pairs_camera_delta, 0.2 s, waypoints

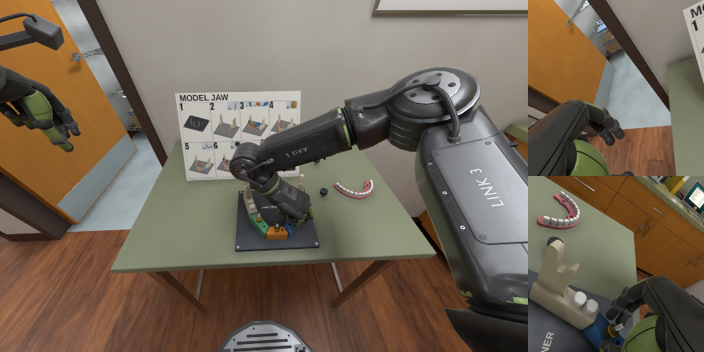R 79 112 513, 4 70 71, 97 13 -19, 24, tips 15 27 124, 24 67 125, 6 67 125, -10 40 62, -22 39 56. L -387 -76 362, -1 71 71, 54 60 -59, 40, tips 15 -19 125, 24 -74 126, 6 -74 125, -10 -40 66, -22 -39 59. Base. Head -3 44. Camera 1355, 0 -72 -70

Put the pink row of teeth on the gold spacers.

R: position x=+0 y=-6 z=-4 thumb thumb_x=+0 thumb_y=+0 thumb_z=+1 index index_x=+0 index_y=+0 index_z=+0 middle middle_x=+0 middle_y=+0 middle_z=+0 ring ring_x=+0 ring_y=+0 ring_z=+2 little little_x=+0 little_y=+0 little_z=+2 | L: position x=+0 y=+0 z=+0 thumb thumb_x=+0 thumb_y=+0 thumb_z=+0 index index_x=+0 index_y=+0 index_z=+0 middle middle_x=+0 middle_y=-1 middle_z=+1 ring ring_x=+0 ring_y=+0 ring_z=+0 little little_x=+0 little_y=+0 little_z=+0 | base forward=+0 left=+0 turn_left=+0.0
